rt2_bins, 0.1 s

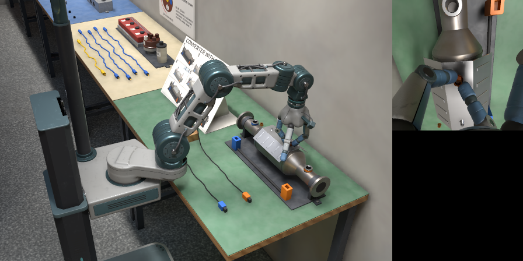R 629 -171 153, 1 2 -100, -71 71 0, 9, tips 0 -14 157, 123 0 139, 0 14 158, -123 0 139. Base. Camera -210 -1246 1118, 33 75 -57, 92 -40 0

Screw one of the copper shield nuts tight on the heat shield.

0 128 128 128 128 128 126 255 128 128 128 127 128 128 128 128 128 129 128 129 128 128 128
